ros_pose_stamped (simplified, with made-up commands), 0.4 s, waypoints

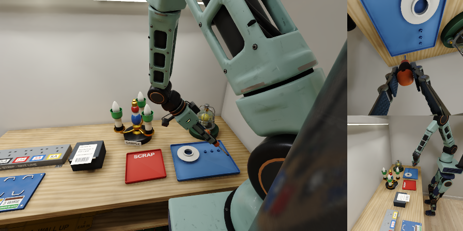R 408 -30 177, 4 -67 -74, 100 6 -1, 31. Base. Camera -87 187 580, 85 -13 -51, -14 -99 2
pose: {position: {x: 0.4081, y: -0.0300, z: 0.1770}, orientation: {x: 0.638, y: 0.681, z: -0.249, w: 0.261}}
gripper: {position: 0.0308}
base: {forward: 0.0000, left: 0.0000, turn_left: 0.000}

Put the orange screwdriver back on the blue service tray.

pose: {position: {x: 0.3854, y: -0.0152, z: 0.1675}, orientation: {x: 0.649, y: 0.659, z: -0.264, w: 0.274}}
gripper: {position: 0.0000}
base: {forward: 0.0000, left: 0.0001, turn_left: 0.000}
